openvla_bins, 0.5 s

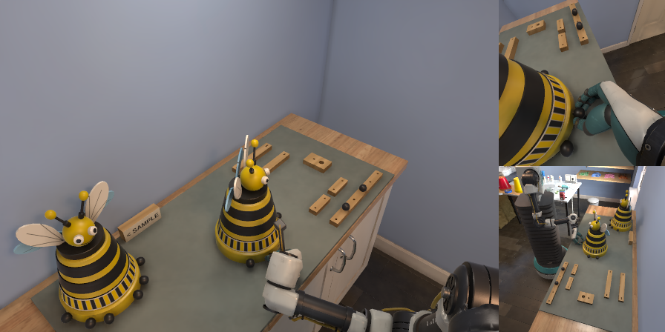R 71 267 1081, -50 21 84, 86 3 51, 19, tips 15 30 124, 24 63 125, 6 64 125, -10 43 56, -22 42 51. Base. Camera 928, -1 -77 -63

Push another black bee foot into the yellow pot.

127 127 129 128 128 128 10 128 128 128 128 128 128 128 128 128 128 128 128 128 128 128 128 128 128
